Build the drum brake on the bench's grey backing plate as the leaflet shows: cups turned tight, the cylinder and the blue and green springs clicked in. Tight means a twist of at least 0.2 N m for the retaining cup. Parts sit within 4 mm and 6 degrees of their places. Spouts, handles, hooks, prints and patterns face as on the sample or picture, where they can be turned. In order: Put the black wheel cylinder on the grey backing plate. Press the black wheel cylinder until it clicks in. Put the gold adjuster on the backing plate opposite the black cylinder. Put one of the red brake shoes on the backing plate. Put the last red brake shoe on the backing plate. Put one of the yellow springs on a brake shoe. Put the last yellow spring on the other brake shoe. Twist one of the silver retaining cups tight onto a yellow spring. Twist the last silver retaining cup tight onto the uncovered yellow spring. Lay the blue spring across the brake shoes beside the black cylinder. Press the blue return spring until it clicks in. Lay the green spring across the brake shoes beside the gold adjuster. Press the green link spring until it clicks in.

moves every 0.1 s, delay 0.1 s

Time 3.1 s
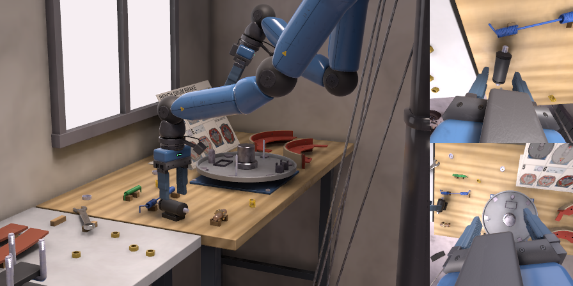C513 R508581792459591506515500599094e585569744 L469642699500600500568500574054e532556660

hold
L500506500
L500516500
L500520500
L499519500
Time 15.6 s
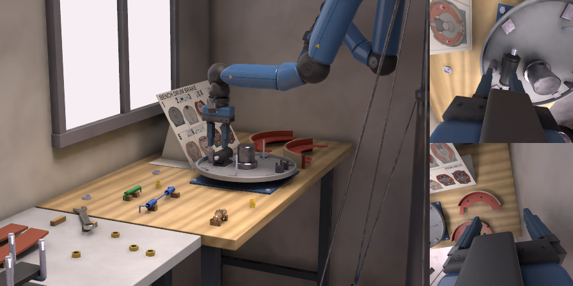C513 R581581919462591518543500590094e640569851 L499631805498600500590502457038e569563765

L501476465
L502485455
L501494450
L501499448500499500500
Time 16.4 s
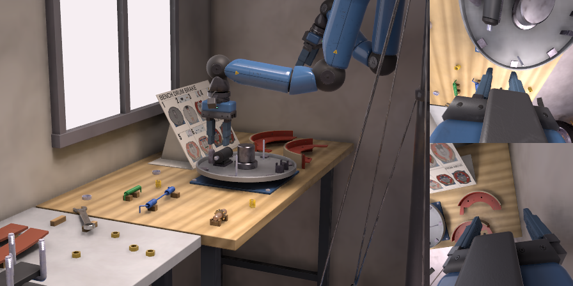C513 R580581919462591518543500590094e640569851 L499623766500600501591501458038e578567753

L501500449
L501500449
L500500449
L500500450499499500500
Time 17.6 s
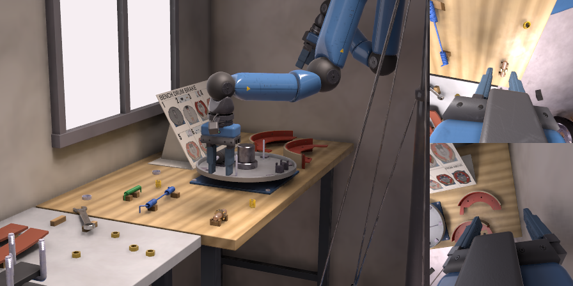C513 R581581919462591518543500590094e640569851 L500628699500600501592500461038e572565736

L500539478
L500534490
L499525498
L499513500
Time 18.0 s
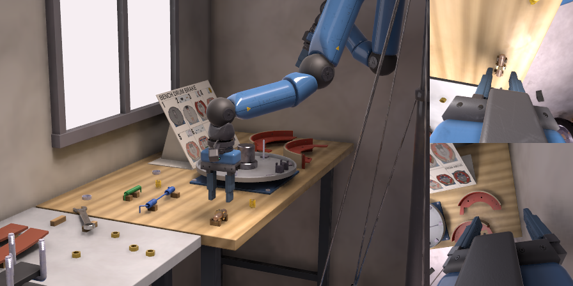C513 R580581919462591518543500590094e640569851 L500643690500600501592500461038e566562730

L500504501
hold
L501500501500499500500
hold
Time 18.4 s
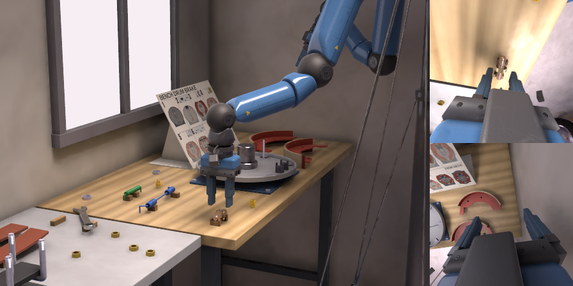C513 R581581919462591518543500590094e640569851 L500645690500600500592500462038e565561730

hold
L500508500
L500517500
L499519500
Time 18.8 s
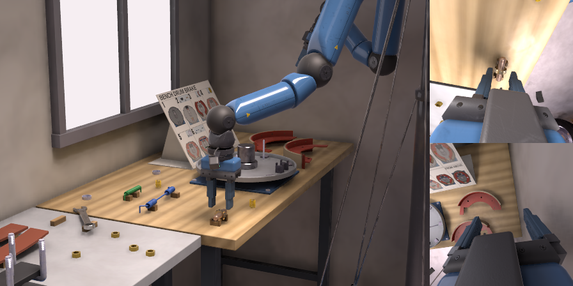C513 R581581919462591518543500590094e640569851 L500648691500600500593500462038e565561730

L499515500
L500509500
L500502500
hold
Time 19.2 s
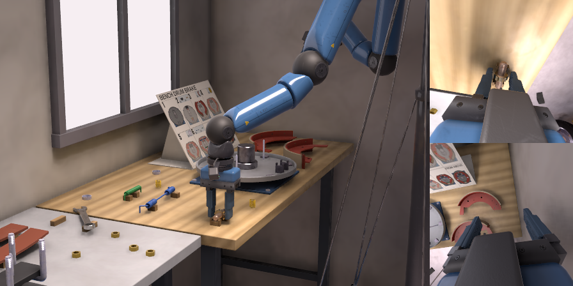C513 R580581919462591518543500590094e640569851 L500653690500600500593500462038e562559728

hold
L500500500500501500462
L500500500
hold
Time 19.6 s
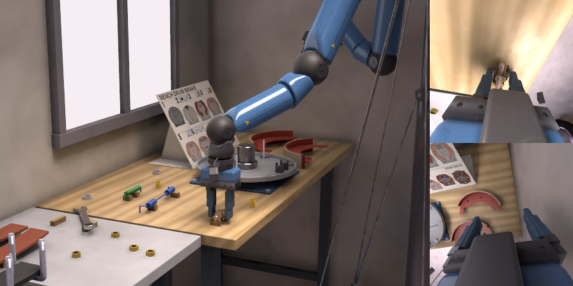C513 R581581919462591518543500590094e640569851 L500653691500600500592500461038e562559728

hold
hold
hold
L501497500
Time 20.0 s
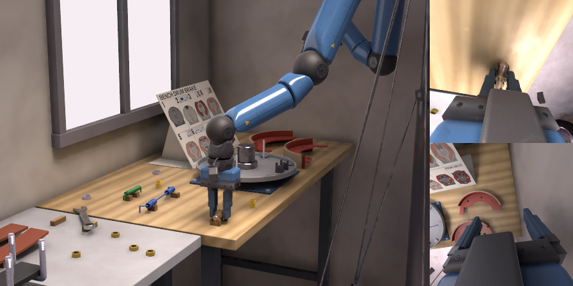C513 R580581919462591518543500590094e640569851 L500653691500600500592500461028e562559728

L501486500
L501473501
L502460504
L505451510
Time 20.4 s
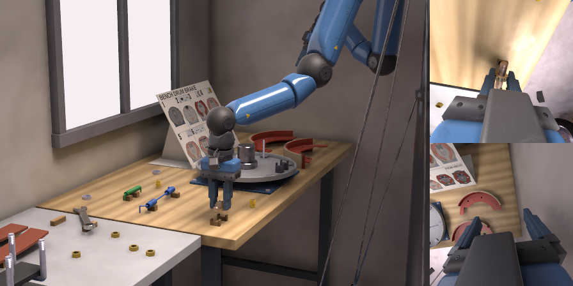C513 R580581919462591518543500590094e640569851 L500645691500600500592500461028e565561730

L511452519
L516459529500501500500
L520470537
L523481543
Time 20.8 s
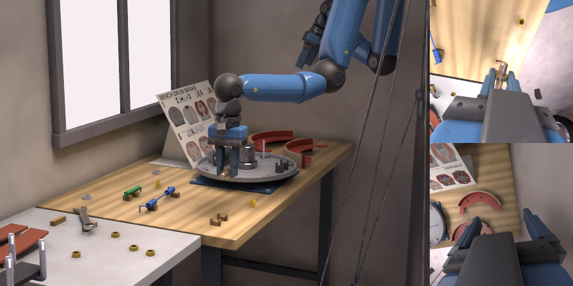C513 R580581919462591518543500590094e640569851 L506625701499600499592501461028e575566737

L525490547501501499500
L526496548
L526500548
L526501549
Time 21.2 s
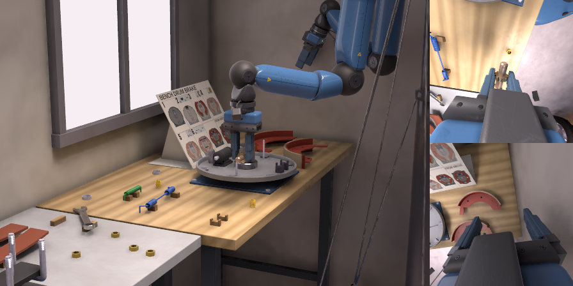C513 R581581919462591518543500590094e640569851 L517621721500600500592500460028e590569747

L526500549500501500500
L526500548
L526501548501501500500
L526501548
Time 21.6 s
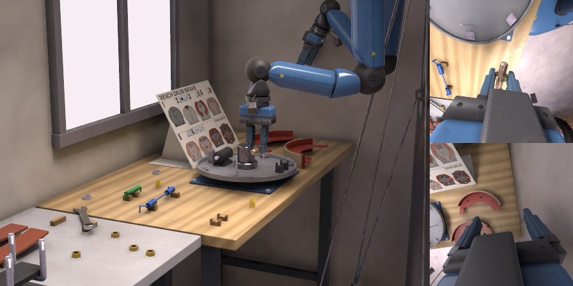C513 R581581919462591518543500590094e640569851 L528621743500600499591500459028e606569750

L526500548
L526501548
L526503548501501500500
L525506547
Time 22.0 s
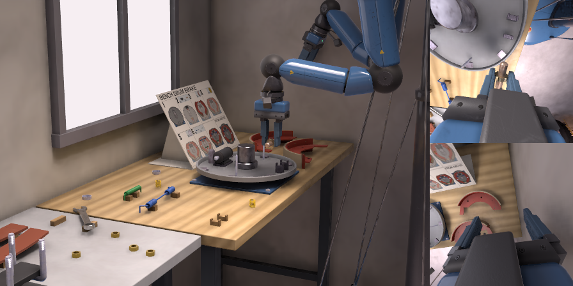C513 R581581919462591518543500590094e640569851 L540622764500600499591500458028e617567745

L522517542
L519528535
L511530522501501499500
L504526509
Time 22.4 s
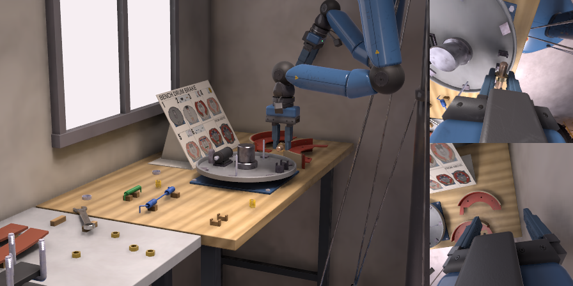C513 R581581919462591518543500590094e640569851 L549630781500600499590500457028e616567737

L501515502
hold
hold
hold
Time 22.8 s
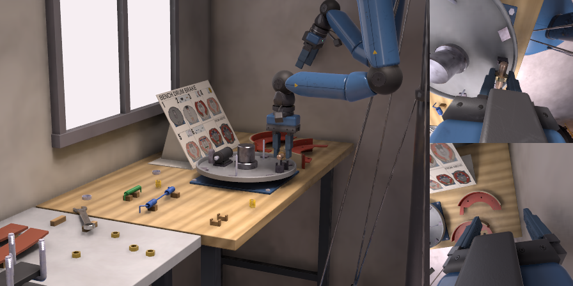C513 R580581919462591518543500590094e640569851 L549636782500600500590500457028e615567737

L500505500500499501500
L500511500500498501500
L500512500
L499509500
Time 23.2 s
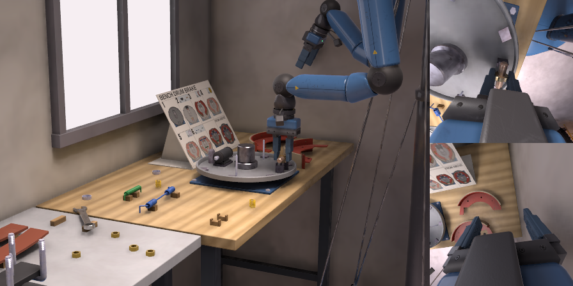C513 R581581919462591518543500590094e640569851 L550639782499600500591501458028e615567737

L499505500
hold
hold
L501501500499500500540
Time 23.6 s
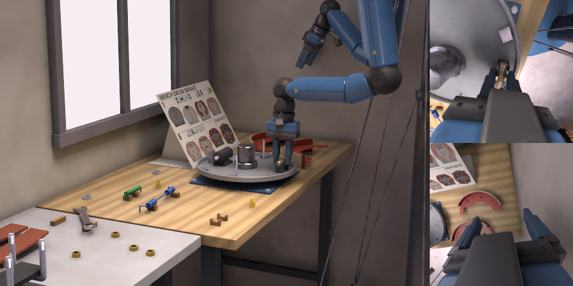C513 R581581919462591518543500590094e640569851 L549641782499600500591501458028e614567737

L501501500499500500540
L500501499500499500540
L500501499500499500540
L500500500500500500540
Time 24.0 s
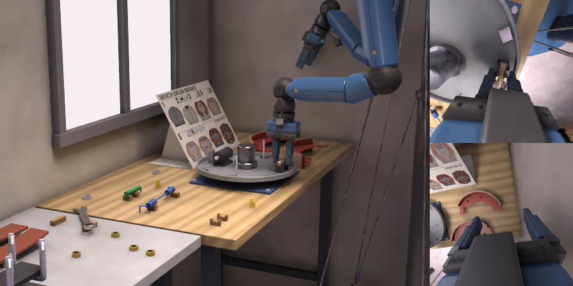C513 R581581919462591518543500590094e640569851 L549641782499600500591501459039e614567737

L500499500500500500527
hold
L500500500
L500493501
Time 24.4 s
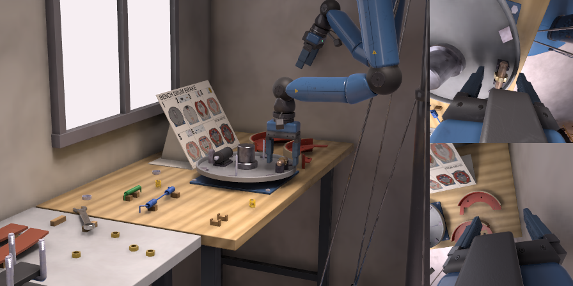C513 R581581919462591518543500590094e640569851 L549641782499600500591501459074e614567737

L500482501
L502472507
L505465519500499500500
L507468531500498499500
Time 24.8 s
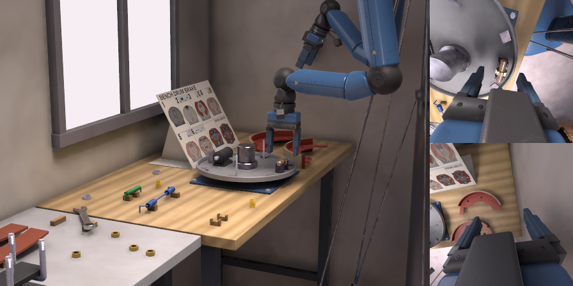C513 R581581919462591518543500590094e640569851 L550632784499600500591501460074e614567736

L508479541500498499500
L509488548500498500500
L511495550500498500500
L511499550500498499500
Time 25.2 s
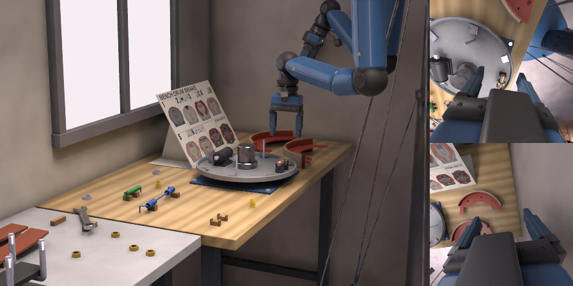C513 R581581919462591518543500590094e640569851 L553623800499600499593501462074e605569739

L511500550500498499500
L511500550501498500500
L511500550
L510501550501498499500
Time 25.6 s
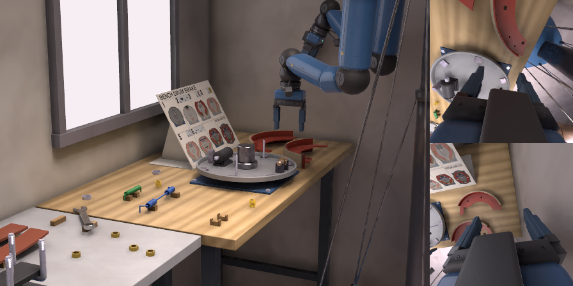C513 R581581919462591518543500590094e640569851 L559623825499600499594501465074e596569752

L510502550
L510507549500498500500
L510514547500498500500
L509524539501498500500
